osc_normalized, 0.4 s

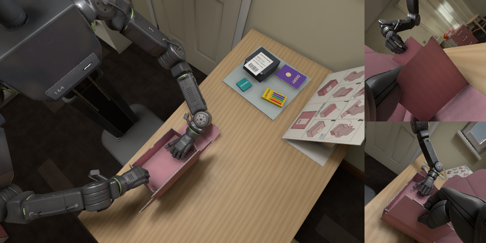R 444 -96 918, 0 0 -100, 16 99 0, 0, tips 12 29 104, 17 41 104, 3 42 104, -10 44 102, -23 45 93. L 462 71 784, 6 -43 -90, 5 90 -43, 0, tips 56 -75 72, 19 -50 98, 4 -47 98, -10 -48 99, -25 -44 85. Base. Camera 656 -3 1669, -30 21 -93, 73 67 -8

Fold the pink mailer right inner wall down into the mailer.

[0.002, 0.005, -0.005, 0.000, 0.000, 0.000, 1.00, -0.012, -0.065, 0.037, 0.000, 0.000, 0.000, 0.000, 0.010, 0.008, 0.000, 0.000, 0.000, 0.005, 0.024, 0.006, 0.000, 0.000, 0.000, 0.000, 0.000, 0.000, 1.00, 0.000, 0.000, 0.000, 0.000, 0.000, 0.000, 0.000, 0.000, 0.000, 0.000, 0.000, 0.000, 0.000, 0.000, 0.000, 0.000, 0.000, 0.000]
